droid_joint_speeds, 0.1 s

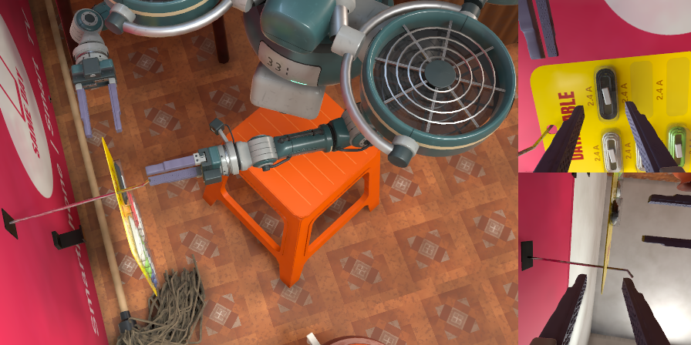R joints -17 38 33 108 118 -56 -68, 367 -276 827, 76 64 -4, -64 76 -2, 46. L joints 10 -4 -47 85 16 -4 81, 381 -169 734, 67 -74 2, -1 -4 -100, 53. Torso joints 348. Camera 739 229 2045, -33 -15 -93, -46 89 2

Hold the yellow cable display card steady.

[0.51, 0.04, -0.67, -0.11, -0.32, 0.34, 0.15, 0.42, -0.02, -0.01, 0.00, 0.01, -0.01, 0.00, -0.01, 0.34, 0.000]
